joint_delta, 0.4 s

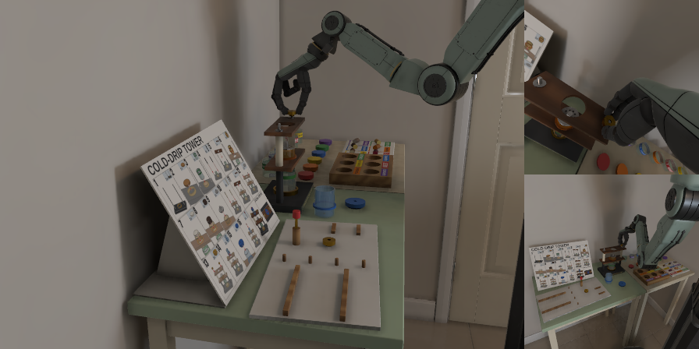R joints 61 26 94 18 -87 -22, 448 -505 250, 2 5 -100, 82 -57 -1, 21, tips 19 35 148, 31 75 150, 9 76 150, -14 52 67. Torso joints 781. Base. Camera 1053 879 529, -33 -89 -30, -94 35 -1

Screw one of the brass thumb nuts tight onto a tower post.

R422468552254515860485t501510498i499495499m500495498r500501500 B500500500
